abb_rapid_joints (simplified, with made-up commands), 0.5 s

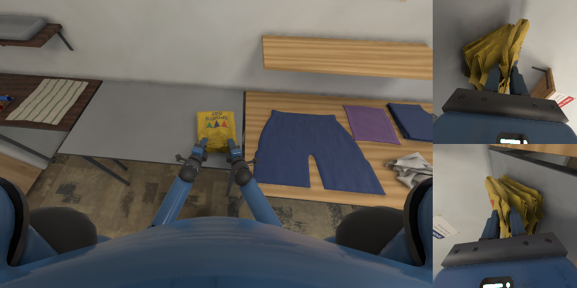R joints -23 -14 100 -38 -19 -50, 526 -73 83, 93 18 -33, -32 -7 -95, 25. L joints -21 -13 99 -14 -16 -75, 532 59 84, 91 -28 -32, 31 -9 95, 25. Torso joints 672. Base. Head 0 60. Camera 97 0 821, 50 0 -87, 0 -100 0
T_ROB_R: MoveAbsJ [-23.3,-14.3,100.4,-37.8,-19.4,-50.0], v10, fine, tool0;
T_ROB_R: g_MoveTo 24.9;
T_ROB_L: MoveAbsJ [-20.8,-13.2,99.4,-13.8,-15.5,-75.1], v10, fine, tool0;
T_ROB_L: g_MoveTo 24.7;
Set_torso [671.7];
Set_base [0.0,0.0,0.0];
Set_head [0.0,60.0];

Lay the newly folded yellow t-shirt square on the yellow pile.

T_ROB_R: MoveAbsJ [-24.2,-15.7,102.2,-36.2,-21.1,-51.1], v30, fine, tool0;
T_ROB_L: MoveAbsJ [-21.4,-14.7,101.3,-14.5,-17.3,-74.3], v30, fine, tool0;
Set_base [0.0,0.2,0.0];
